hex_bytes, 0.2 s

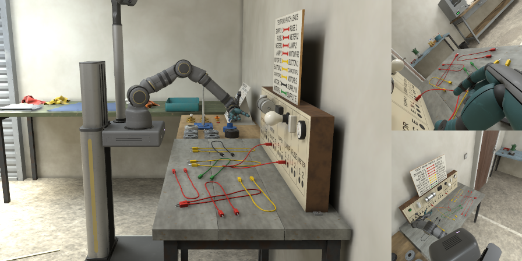R 222 323 1828, 63 15 -76, -78 15 -61, 29, tips 13 11 104, 13 68 105, 5 36 62. Base. Camera 499, 0 21 98, 100 0 0

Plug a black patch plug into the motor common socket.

6FE90C7E062968F7F7A72800800800800800800800800800800800800
